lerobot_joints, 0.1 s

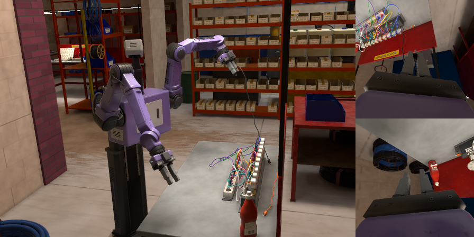R joints 153 -2 -7 120 -22 12 20, 574 -292 186, 68 -6 -73, 9 100 0, 27. L joints 170 -7 -82 97 76 -99 -64, 296 578 494, 58 4 -81, 12 98 13, 13. Torso joints 677. Base. Camera 1528 -1254 859, -66 70 -29, 73 68 -5
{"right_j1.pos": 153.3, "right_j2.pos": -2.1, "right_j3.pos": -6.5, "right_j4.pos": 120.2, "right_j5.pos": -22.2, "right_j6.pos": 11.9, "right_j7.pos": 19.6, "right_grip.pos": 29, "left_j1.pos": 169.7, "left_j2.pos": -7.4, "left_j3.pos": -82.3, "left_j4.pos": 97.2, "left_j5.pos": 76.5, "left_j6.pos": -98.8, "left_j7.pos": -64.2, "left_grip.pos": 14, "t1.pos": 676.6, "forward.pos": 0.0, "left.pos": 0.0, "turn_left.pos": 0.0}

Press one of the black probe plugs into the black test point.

{"right_j1.pos": 153.2, "right_j2.pos": -2.1, "right_j3.pos": -6.5, "right_j4.pos": 120.2, "right_j5.pos": -22.2, "right_j6.pos": 11.9, "right_j7.pos": 19.5, "right_grip.pos": 29, "left_j1.pos": 171.0, "left_j2.pos": -10.5, "left_j3.pos": -88.2, "left_j4.pos": 99.7, "left_j5.pos": 85.6, "left_j6.pos": -106.3, "left_j7.pos": -56.2, "left_grip.pos": 0, "t1.pos": 676.7, "forward.pos": 0.0, "left.pos": 0.0, "turn_left.pos": 0.0}
